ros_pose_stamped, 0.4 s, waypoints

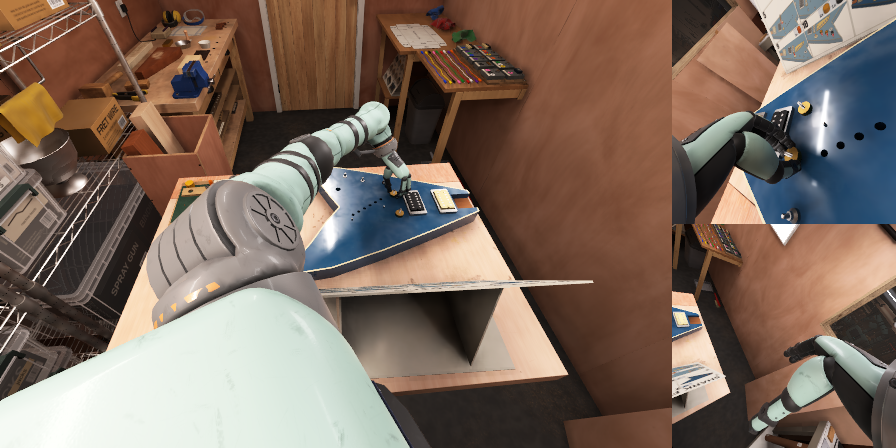R 342 38 573, 0 0 -100, 100 0 0, 81, tips 13 -10 103, 18 89 104, 3 90 105. L 471 508 56, 0 -1 -100, -39 92 -1, 13, tips 13 -25 104, 20 -52 106, 6 -50 105. Base. Head 60 49. Camera 34 71 605, 32 57 -75, 87 -50 0
right_pose: {position: {x: 0.3422, y: 0.0381, z: 0.5731}, orientation: {x: -0.706, y: -0.708, z: 0.001, w: 0.000}}
right_gripper: {position: 0.0806}
right_thumb: {thumb_x: 0.0126, thumb_y: -0.0103, thumb_z: 0.1033}
right_index: {index_x: 0.0178, index_y: 0.0890, index_z: 0.1043}
right_middle: {middle_x: 0.0034, middle_y: 0.0896, middle_z: 0.1053}
left_pose: {position: {x: 0.4709, y: 0.5084, z: 0.0562}, orientation: {x: -0.201, y: 0.980, z: -0.007, w: 0.000}}
left_gripper: {position: 0.0130}
left_thumb: {thumb_x: 0.0128, thumb_y: -0.0254, thumb_z: 0.1040}
left_index: {index_x: 0.0201, index_y: -0.0519, index_z: 0.1055}
left_middle: {middle_x: 0.0058, middle_y: -0.0502, middle_z: 0.1053}
base: {forward: 0.0000, left: 0.0000, turn_left: 0.000}
head: {pan: 1.052, tilt: 0.850}

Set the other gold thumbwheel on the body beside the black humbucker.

right_pose: {position: {x: 0.3412, y: 0.0376, z: 0.5734}, orientation: {x: -0.707, y: -0.708, z: 0.001, w: 0.001}}
left_pose: {position: {x: 0.4700, y: 0.5081, z: 0.0603}, orientation: {x: -0.249, y: 0.968, z: -0.002, w: -0.002}}
left_gripper: {position: 0.0134}
left_thumb: {thumb_x: 0.0127, thumb_y: -0.0244, thumb_z: 0.1040}
left_index: {index_x: 0.0200, index_y: -0.0530, index_z: 0.1055}
left_middle: {middle_x: 0.0060, middle_y: -0.0508, middle_z: 0.1055}
head: {pan: 1.049, tilt: 0.849}
